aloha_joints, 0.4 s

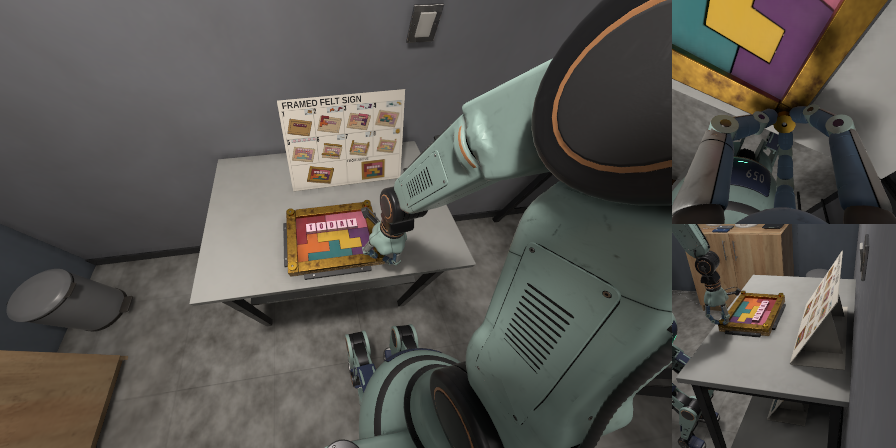R joints -5 10 137 -2 22 97, 298 31 49, 1 0 -100, -1 -100 0, 18, tips 0 -17 145, 16 7 146, -13 10 145. Torso joints 203. Base. Camera 44 201 656, 52 -7 -85, -14 -99 0
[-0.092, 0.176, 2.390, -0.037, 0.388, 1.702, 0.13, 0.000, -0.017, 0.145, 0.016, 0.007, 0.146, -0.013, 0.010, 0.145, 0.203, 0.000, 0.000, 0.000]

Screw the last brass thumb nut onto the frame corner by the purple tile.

[-0.093, 0.176, 2.390, -0.039, 0.387, 1.673, 0.03, 0.001, 0.003, 0.133, -0.016, -0.003, 0.124, 0.010, -0.011, 0.126, 0.203, 0.000, 0.000, 0.000]
